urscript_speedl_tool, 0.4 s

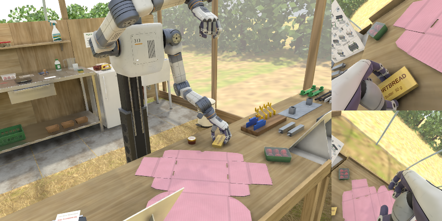R 185 96 1062, 0 100 0, 59 0 -81, 24, tips 16 20 106, 16 75 107, 6 43 74, -10 40 66, -22 39 60. L 264 652 1166, 0 100 0, -88 0 48, 49, tips 15 -12 125, 24 -77 126, 6 -75 126, -10 -40 66, -21 -39 59. Base. Camera 669, -2 36 93, 100 7 0

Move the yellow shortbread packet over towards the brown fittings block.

speedl(in_tool([0.000, 0.000, 0.000, 0.00, 0.00, 0.00]), a=5) # right
rq_move(191) # right
set_thumb([0.000, 0.000, 0.000]) # right
set_index([0.000, 0.000, 0.000]) # right
set_middle([0.000, 0.000, 0.000]) # right
set_ring([0.000, 0.000, 0.000]) # right
set_little([0.000, 0.000, 0.000]) # right
speedl(in_tool([0.000, 0.000, 0.000, 0.00, 0.00, 0.00]), a=5) # left
rq_move(169) # left
set_thumb([0.000, -0.009, -0.002]) # left
set_index([-0.001, 0.006, -0.002]) # left
set_middle([0.001, 0.004, -0.002]) # left
set_ring([0.000, -0.001, -0.003]) # left
set_little([0.001, 0.000, -0.003]) # left
set_base([0.000, 0.000, 0.000])
